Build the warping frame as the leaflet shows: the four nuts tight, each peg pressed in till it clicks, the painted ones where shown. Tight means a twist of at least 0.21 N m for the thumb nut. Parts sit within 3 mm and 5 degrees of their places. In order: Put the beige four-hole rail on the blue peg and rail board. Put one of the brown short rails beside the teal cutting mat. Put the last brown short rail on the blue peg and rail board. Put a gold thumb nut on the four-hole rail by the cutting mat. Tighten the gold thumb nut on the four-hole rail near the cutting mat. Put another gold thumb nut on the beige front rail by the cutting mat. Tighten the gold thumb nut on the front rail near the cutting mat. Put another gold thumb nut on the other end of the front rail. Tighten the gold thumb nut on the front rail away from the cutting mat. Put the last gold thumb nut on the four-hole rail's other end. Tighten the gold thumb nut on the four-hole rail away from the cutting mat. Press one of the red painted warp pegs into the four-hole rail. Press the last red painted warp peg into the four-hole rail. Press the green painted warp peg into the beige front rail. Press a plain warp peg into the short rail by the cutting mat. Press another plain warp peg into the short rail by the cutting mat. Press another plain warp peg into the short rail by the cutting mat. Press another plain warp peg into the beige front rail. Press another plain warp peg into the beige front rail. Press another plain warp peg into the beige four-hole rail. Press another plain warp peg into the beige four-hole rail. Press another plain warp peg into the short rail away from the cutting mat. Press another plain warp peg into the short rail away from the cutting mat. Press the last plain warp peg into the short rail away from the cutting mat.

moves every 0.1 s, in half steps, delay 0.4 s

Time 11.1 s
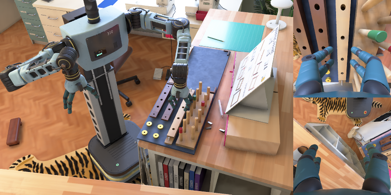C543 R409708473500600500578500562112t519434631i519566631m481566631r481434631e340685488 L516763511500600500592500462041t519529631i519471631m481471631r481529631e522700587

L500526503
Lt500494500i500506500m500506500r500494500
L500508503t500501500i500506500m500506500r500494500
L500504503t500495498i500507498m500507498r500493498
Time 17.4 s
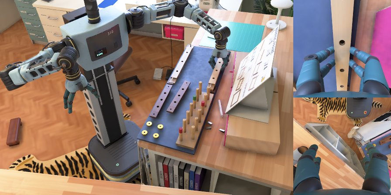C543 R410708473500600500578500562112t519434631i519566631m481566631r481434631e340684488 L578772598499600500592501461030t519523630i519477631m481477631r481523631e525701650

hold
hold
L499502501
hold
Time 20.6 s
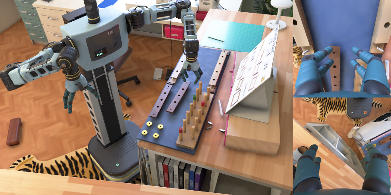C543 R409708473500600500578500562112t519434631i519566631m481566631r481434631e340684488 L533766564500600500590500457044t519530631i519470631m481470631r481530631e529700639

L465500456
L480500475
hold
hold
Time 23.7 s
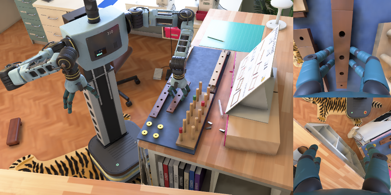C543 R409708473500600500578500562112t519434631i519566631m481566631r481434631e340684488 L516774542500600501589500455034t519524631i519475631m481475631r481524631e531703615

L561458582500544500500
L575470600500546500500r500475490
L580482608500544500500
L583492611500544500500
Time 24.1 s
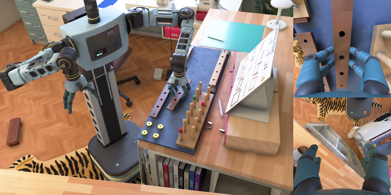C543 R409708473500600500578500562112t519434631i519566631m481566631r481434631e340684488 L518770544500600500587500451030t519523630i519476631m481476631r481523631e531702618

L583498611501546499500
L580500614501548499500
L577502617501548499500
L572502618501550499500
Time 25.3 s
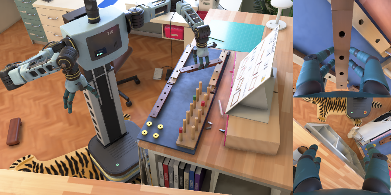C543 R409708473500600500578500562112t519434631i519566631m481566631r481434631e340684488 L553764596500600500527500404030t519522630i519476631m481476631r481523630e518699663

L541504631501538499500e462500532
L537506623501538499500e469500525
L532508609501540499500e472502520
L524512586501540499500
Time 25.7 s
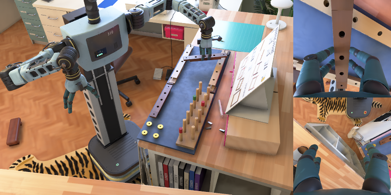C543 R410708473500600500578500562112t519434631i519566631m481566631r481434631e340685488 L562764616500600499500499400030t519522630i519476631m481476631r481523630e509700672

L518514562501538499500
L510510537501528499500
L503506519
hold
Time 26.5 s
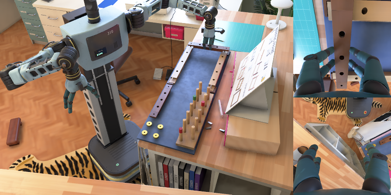C543 R410708473500600500578500562112t519434631i519566631m481566631r481434631e340684488 L571766644500600500462500407030t519522630i519476631m481476631r481523630e502700678

hold
L496500498
hold
hold
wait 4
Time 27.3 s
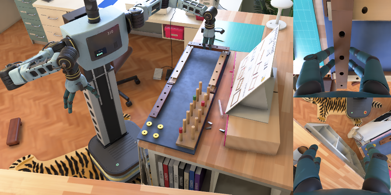C543 R410708473500600500578500562112t519434631i519566631m481566631r481434631e340684488 L570766644501600500462500408030t519522630i519476631m481476631r481523630e502700678

L499500501
L498500507
L497502511501500499500
L497502514503500500500
L495502515504500499500
L495502515
L497504514504500499500
L497504514
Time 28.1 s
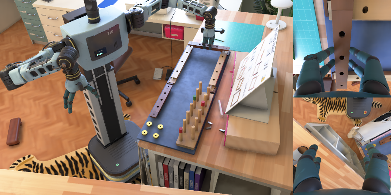C543 R410708473500600500578500562112t519434631i519566631m481566631r481434631e340684488 L570766645501600500462500408030t519522630i519476631m481476631r481523630e502700678

L497506511
L497510508
L498512504
L497514503
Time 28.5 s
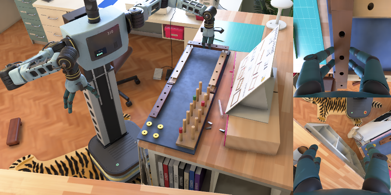C543 R410708473500600500578500562112t519434631i519566631m481566631r481434631e340684488 L570767648501600502462502408030t519522630i519476631m481476631r481523630e501700678

L499516501
L499516501
L499516501
L499516501
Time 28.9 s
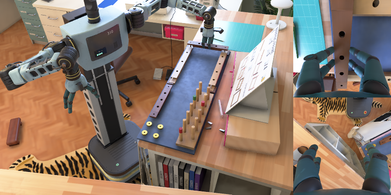C543 R410708473500600500578500562112t519434631i519566631m481566631r481434631e340684488 L570768649501600503462503408030t519522630i519476631m481476631r481523630e501700679

L499516501
L497516500
L497516500
L497516500
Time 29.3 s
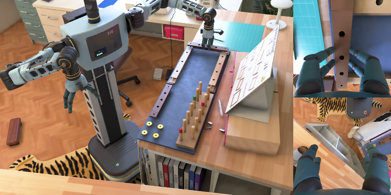C543 R410708473500600500578500562112t519434631i519566631m481566631r481434631e340684488 L570770649501600503462503408030t519522630i519476631m481476631r481522630e501700678

L497514500m500526489
L499500501500500500500
hold
hold
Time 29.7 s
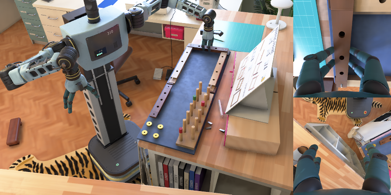C543 R409708473500600500578500562112t519434631i519566631m481566631r481434631e340684488 L570773649501600503462503408030t519522630i519476631m481476631r481523631e502700678

hold
hold
hold
L499502501501500501500
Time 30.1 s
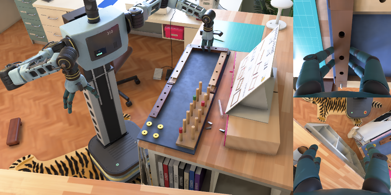C543 R409708473500600500578500562112t519434631i519566631m481566631r481434631e340684488 L570773649502600502462503408030t519522630i519476631m481476631r481522630e502700678

L497502500504500502500
L496500501
L494500503
L496502504
L497504503501500501500
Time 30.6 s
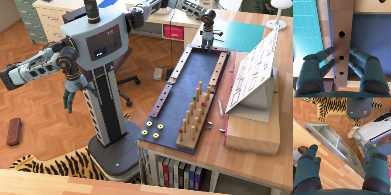C543 R409708473500600500578500562112t519434631i519566631m481566631r481434631e340684488 L570773649502600503462503408030t519522630i519476631m481476631r481522630e502700678

L497506503
L497508503
L497508500
L497510500
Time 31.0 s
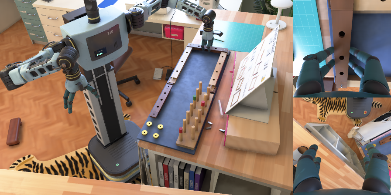C543 R410708473500600500578500562112t519434631i519566631m481566631r481434631e340684488 L570773649501600504461504408030t519522630i519476631m481476631r481522630e502699678

L499510499
hold
hold
hold
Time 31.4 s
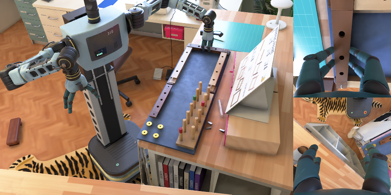C543 R410708473500600500578500562112t519434631i519566631m481566631r481434631e340684488 L570773649501600504461504408030t519522630i519476631m481476631r481522630e502699678

hold
Lt500493498i500514496m500514496r500487496
L497502500t500501500i500501500m500499500r500500501
L497498500t500502500i500498500m500498500r500502500
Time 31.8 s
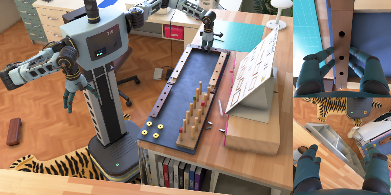C543 R409708473500600500578500562112t519434631i519566631m481566631r481434631e340684488 L570774649501600505461504408030t519522630i519476631m481476631r481522630e503699677

L497490500t500504500i500496500m500496500r500504500
L497476500t500504500m500497500r500504500
L497462497500502500500r500503500
L491462487500512500500i500498500m500498500r500503500
L484472471500524500500t500502501
L471482445500532500500r500502500
L460488420499536501500e500500500
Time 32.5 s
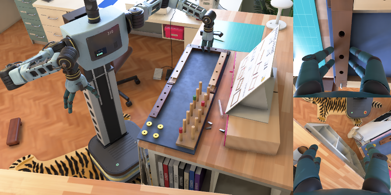C543 R410708473500600500578500562112t519434631i519566631m481566631r481434631e340684488 L570773649501600505461504408038t519526630i519472631m481472631r481526631e502699678

L448492398499536501500t500501500r500501500e505502493
L440496387499534501500e515504489
L436498380499534501500e522504483
L435500375499536501500
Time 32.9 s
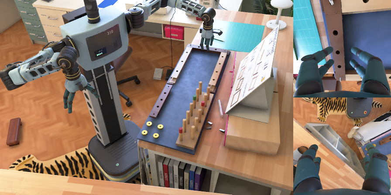C543 R409708473500600500578500562112t519434631i519566631m481566631r481434631e340684488 L568767645501600505452505412042t519529631i519471631m481471631r481529631e501698678

L434500374499540501500
L431502374499544501500
L428502376497546503500
L425502376497546503500
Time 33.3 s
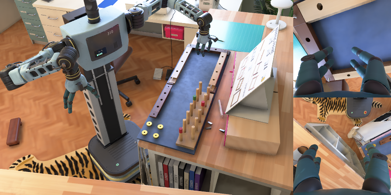C543 R409708473500600500578500562112t519434631i519566631m481566631r481434631e340684488 L559766628502600504436504423043t519530631i519471631m481470631r481529631e503699677

L422502379497548503500
L421502380499548501500
L418502383499546501500
L415502386499546501500
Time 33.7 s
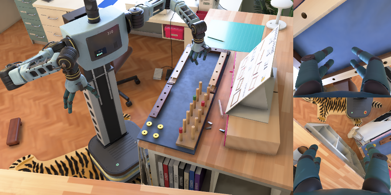C543 R410708473500600500578500562112t519434631i519566631m481566631r481434631e340684488 L549766607503600503420504440043t519530631i519471631m481470631r481529631e511699671

L412500388497546503500
L410500390497546503500e549498399
L407502392497546503500
L406502394499544501500
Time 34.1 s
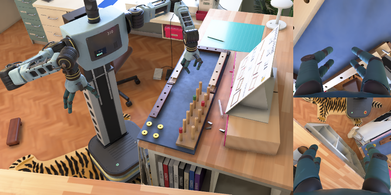C543 R409708473500600500578500562112t519434631i519566631m481566631r481434631e340684488 L537766588502600503407503463043t519530631i519471631m481470631r481529631e520699660

L404502395499544501500
L403500396499546501500
L401500398499546501500
L403500399499544501500
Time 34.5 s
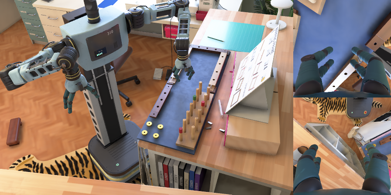C543 R409708473500600500578500562112t519434631i519566631m481566631r481434631e340684488 L525766572502600502401502485043t519530631i519471631m481470631r481529631e528700644

L411502408499540501500e490496379
L423502421499536501500e485494397
L440502441499528501500e484490420
L458502460499520501500e487496447
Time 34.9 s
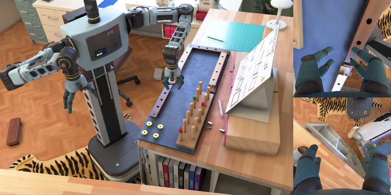C543 R409708473500600500578500562112t519434631i519566631m481566631r481434631e340684488 L508766552502600501401502513043t519530631i519471631m481470631r481529631e532701623

L477502478e493494471
hold
hold
hold
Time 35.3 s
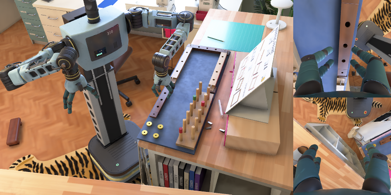C543 R409708473500600500578500562112t519434631i519566631m481566631r481434631e340684488 L495766539502600501406501534043t519530631i519471631m481470631r481529631e530702605

hold
hold
hold
hold
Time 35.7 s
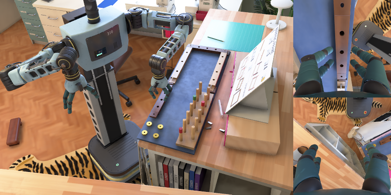C543 R409708473500600500578500562112t519434631i519566631m481566631r481434631e340684488 L492766536501600501408501538043t519530631i519471631m481470631r481529631e528702601

L503502503
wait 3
L500502503
hold
hold
L501514504499500501500
L500524506
L501534507500500503500
L500538506
L501536504499500501500
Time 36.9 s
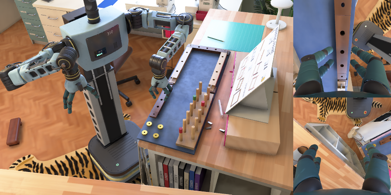C543 R409708473500600500578500562112t519434631i519566631m481566631r481434631e340684488 L492766536501600501408501538043t519530631i519471631m481470631r481529631e529702601

L500532503t500495500i500505500m500505500r500495500
L500522503t500490500
L500514503t500496500m500505500
Lt500496500i500505500m500505500r500495500
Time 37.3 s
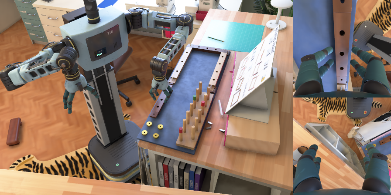C543 R409708473500600500578500562112t519434631i519566631m481566631r481434631e340684488 L492770536500600501408500538043t519530631i519471631m481470631r481529631e529704602

Lt500501500i500499500m500501500
L500498503t500499500i500501500m500501500r500499500
L500486503t500493498i500511497m500511497r500490497
L503458503t500486496i500521493m500522493r500481493
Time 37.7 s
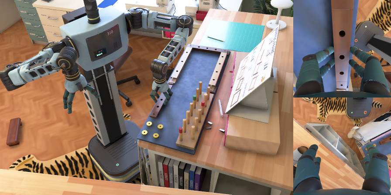C543 R409708473500600500578500562112t519434631i519566631m481566631r481434631e340684488 L492774536500600500408500538034t519524631i519474631m481474631r481525631e528706602

L505426506t500483494i500527490m500528489r500474490
L515396513
L526380522500498500500
L541384533500484500500
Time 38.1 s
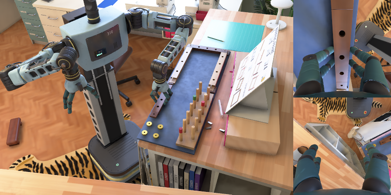C543 R409708473500600500578500562112t519434631i519566631m481566631r481434631e340684488 L492774536500600500408500538033t519524631i519475631m481475631r481524631e529705602

L555400542501464501500
L567422550503434500500
L578440559503408500500e505468577
L589458565503392500500
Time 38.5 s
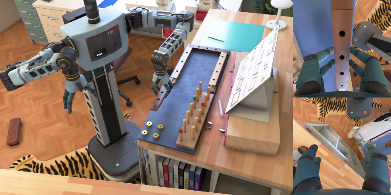C543 R409708473500600500578500562112t519434631i519566631m481566631r481434631e340684488 L494759538500600499407500538030t519523630i519476631m481477631r481523631e530700606

L599474573500386500500
L607492579500382500500
L609508582500382500500
L605526577503382500500
